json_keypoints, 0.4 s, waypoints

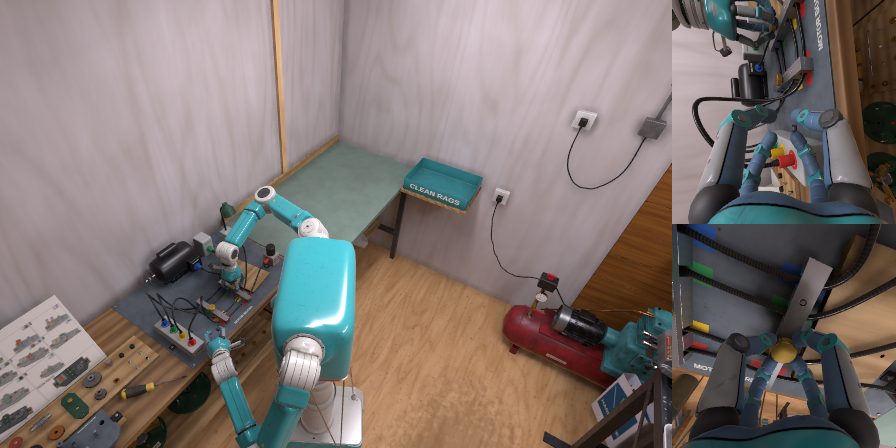R 387 -251 908, 0 0 -100, -80 -60 0, 27, tips 0 -20 124, 21 0 123, 0 21 123, -20 0 124. L 385 16 945, 43 -84 -34, -79 -17 -59, 27, tips 0 20 123, 20 0 123, 0 -20 123, -20 0 123. Base. Camera -60 821 2226, 1 -76 -65, -100 -5 4
{"right": {"points": [386.4, -251.2, 1028.5, 405.6, -236.6, 908.6, 367.8, -264.8, 908.4], "thumb": [0.0, -20.0, 123.6], "index": [20.8, 0.0, 123.2], "middle": [0.0, 20.6, 123.3], "ring": [-19.9, 0.0, 123.5]}, "left": {"points": [333.4, 115.9, 985.4, 367.0, 11.6, 931.2, 403.8, 19.6, 958.6], "thumb": [0.0, 20.0, 123.0], "index": [19.8, 0.0, 122.9], "middle": [0.0, -20.0, 123.0], "ring": [-19.6, 0.0, 122.9]}, "base": [0.0, 0.0, 0.000]}

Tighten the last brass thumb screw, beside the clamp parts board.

{"right": {"points": [386.0, -251.3, 1028.4, 397.3, -242.7, 908.4, 375.5, -258.9, 908.3], "thumb": [0.0, -2.9, 114.7], "index": [-2.2, 0.0, 110.8], "middle": [0.0, -2.2, 111.1], "ring": [3.7, 0.0, 110.6]}, "left": {"points": [333.1, 116.0, 985.1, 366.7, 11.7, 930.9, 403.5, 19.7, 958.4], "thumb": [0.0, 20.0, 123.1], "index": [20.3, 0.0, 122.7], "middle": [0.0, -20.1, 123.1], "ring": [-20.0, 0.0, 122.8]}}
